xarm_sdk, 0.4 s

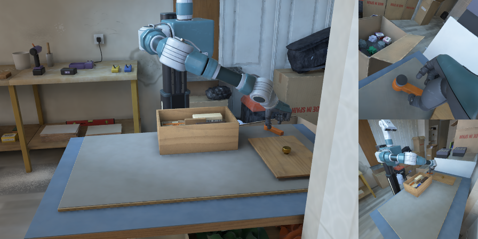R 473 208 48, -20 12 -97, -15 98 15, 23, tips 15 21 124, 15 73 125, 7 44 74, -10 40 66, -21 39 60. Base. Camera 1492 -586 557, -87 33 -36, 36 93 -2
arm.set_servo_cartesian([472.5, 208.4, 48.0, 171.3, -10.4, -169.5])
arm.set_gripper_position(201)
arm.move_thumb(15.2, 20.9, 124.2)
arm.move_index(15.4, 73.2, 125.3)
arm.move_middle(6.5, 43.9, 73.9)
arm.move_ring(-9.8, 40.3, 66.0)
arm.move_little(-21.5, 39.0, 59.8)
base.move(0.0, 0.0, 0.0)

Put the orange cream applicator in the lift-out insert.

arm.set_servo_cartesian([471.8, 207.7, 30.3, 170.8, -10.0, -169.4])
arm.set_gripper_position(131)
arm.move_thumb(15.2, 25.8, 124.2)
arm.move_index(15.5, 67.1, 125.3)
arm.move_middle(6.6, 43.9, 74.1)
arm.move_ring(-9.8, 40.4, 65.5)
arm.move_little(-20.8, 39.6, 59.1)
